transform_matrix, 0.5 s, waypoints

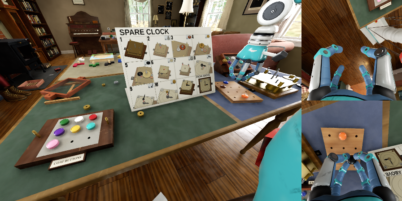R 242 -601 87, -1 0 -100, 98 21 -1, 17, tips 0 -15 123, 15 0 123, 0 16 123, -16 0 123. L 375 333 335, 0 0 -100, 0 -100 0, 61, tips 0 37 123, 37 0 123, 0 -37 123, -37 0 123. Base. Head -37 37. Camera 146 -52 270, 64 -48 -60, -60 -80 0
right matrix: -0.213 0.977 -0.007 0.242 0.977 0.213 0.000 -0.601 0.002 -0.006 -1.000 0.087; gripper: 0.017; thumb: 0.000 -0.015 0.123; index: 0.015 0.000 0.123; middle: 0.000 0.016 0.123; ring: -0.016 0.000 0.123
left matrix: 1.000 0.000 -0.004 0.375 0.000 -1.000 -0.001 0.333 -0.004 0.001 -1.000 0.335; gripper: 0.061; thumb: 0.000 0.037 0.123; index: 0.037 0.000 0.123; middle: 0.000 -0.037 0.123; ring: -0.037 0.000 0.123
base: 0.000 0.000 0.000
head: -0.644 0.646

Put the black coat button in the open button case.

right matrix: -0.255 0.967 -0.011 0.260 0.967 0.255 0.003 -0.438 0.006 -0.010 -1.000 0.089; gripper: 0.004; thumb: 0.000 0.001 0.114; index: -0.009 0.000 0.108; middle: 0.000 -0.008 0.109; ring: 0.007 0.000 0.110
left matrix: 1.000 0.000 -0.003 0.375 0.000 -1.000 -0.002 0.333 -0.003 0.002 -1.000 0.335; gripper: 0.062; index: 0.038 0.000 0.123; middle: 0.000 -0.038 0.123; ring: -0.038 0.000 0.123
head: -0.642 0.646
